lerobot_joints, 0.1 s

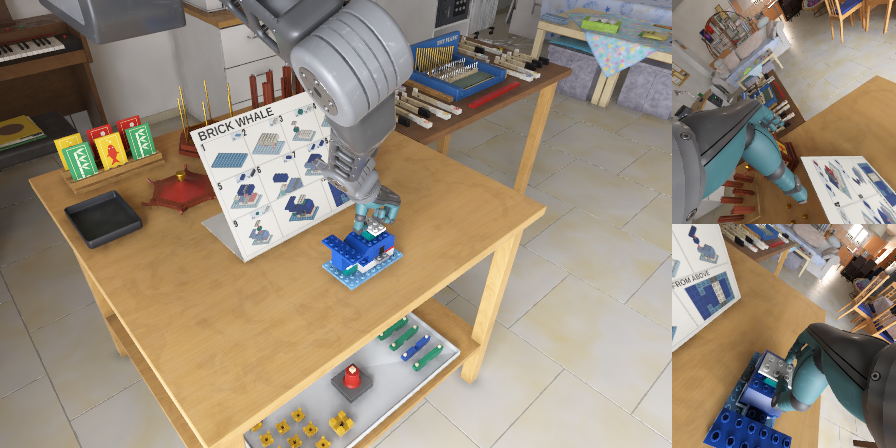R joints -5 78 -58 114 -14 -31 98, 295 -367 91, -6 5 -100, 100 -1 -6, 16, tips 16 24 107, 17 67 107, 6 44 65, -10 42 57. L joints 69 17 -84 112 34 -97 88, 457 -51 379, 0 0 -100, -100 0 0, 96, tips 15 12 123, 21 -106 124, 4 -106 125, -13 -107 122. Torso joints 538. Base. Camera -290 -932 747, 51 59 -62, 76 -65 0
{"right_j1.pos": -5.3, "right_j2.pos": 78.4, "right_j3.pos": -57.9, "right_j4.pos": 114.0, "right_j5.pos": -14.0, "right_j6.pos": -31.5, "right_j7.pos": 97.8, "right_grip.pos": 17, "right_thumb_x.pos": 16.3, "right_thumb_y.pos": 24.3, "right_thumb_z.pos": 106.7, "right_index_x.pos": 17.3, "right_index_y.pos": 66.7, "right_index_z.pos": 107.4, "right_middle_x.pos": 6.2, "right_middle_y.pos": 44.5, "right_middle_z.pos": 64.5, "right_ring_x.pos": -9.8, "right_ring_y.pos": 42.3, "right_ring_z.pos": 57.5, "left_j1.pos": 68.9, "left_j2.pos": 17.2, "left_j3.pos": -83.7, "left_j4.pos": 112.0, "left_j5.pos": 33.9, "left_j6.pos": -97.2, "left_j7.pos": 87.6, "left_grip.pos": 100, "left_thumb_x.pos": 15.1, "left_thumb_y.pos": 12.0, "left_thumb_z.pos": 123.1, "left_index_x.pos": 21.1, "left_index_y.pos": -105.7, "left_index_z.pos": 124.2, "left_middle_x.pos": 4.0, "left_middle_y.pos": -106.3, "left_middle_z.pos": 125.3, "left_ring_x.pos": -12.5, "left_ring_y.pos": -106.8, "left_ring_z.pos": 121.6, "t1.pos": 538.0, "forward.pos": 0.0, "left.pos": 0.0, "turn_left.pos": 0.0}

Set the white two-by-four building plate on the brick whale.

{"right_j1.pos": -5.7, "right_j2.pos": 78.5, "right_j3.pos": -57.9, "right_j4.pos": 113.9, "right_j5.pos": -14.6, "right_j6.pos": -31.4, "right_j7.pos": 98.2, "right_grip.pos": 1, "right_thumb_x.pos": 16.1, "right_thumb_y.pos": 25.9, "right_thumb_z.pos": 105.5, "right_index_x.pos": 17.8, "right_index_y.pos": 61.7, "right_index_z.pos": 104.8, "right_middle_x.pos": 6.2, "right_middle_y.pos": 44.6, "right_middle_z.pos": 64.5, "right_ring_x.pos": -9.8, "right_ring_y.pos": 41.5, "right_ring_z.pos": 58.2, "left_j1.pos": 68.9, "left_j2.pos": 17.2, "left_j3.pos": -83.7, "left_j4.pos": 112.0, "left_j5.pos": 33.9, "left_j6.pos": -97.2, "left_j7.pos": 87.6, "left_grip.pos": 100, "left_thumb_x.pos": 15.1, "left_thumb_y.pos": 12.0, "left_thumb_z.pos": 123.1, "left_index_x.pos": 21.1, "left_index_y.pos": -105.7, "left_index_z.pos": 124.2, "left_middle_x.pos": 4.0, "left_middle_y.pos": -106.3, "left_middle_z.pos": 125.3, "left_ring_x.pos": -12.5, "left_ring_y.pos": -106.8, "left_ring_z.pos": 121.6, "t1.pos": 538.0, "forward.pos": -0.2, "left.pos": 0.0, "turn_left.pos": 0.0}
